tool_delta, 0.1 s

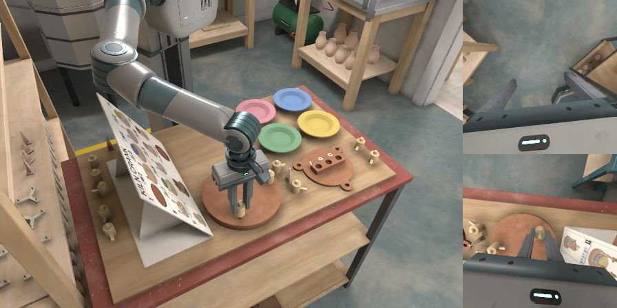R 18 730 542, 0 100 1, -91 0 -41, 26. L 632 654 1605, 0 100 0, -16 0 -99, 128. Base. Camera 1640, 0 70 71, 100 1 0

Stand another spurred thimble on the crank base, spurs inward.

R503499508499501500474 L500500500 B500500500
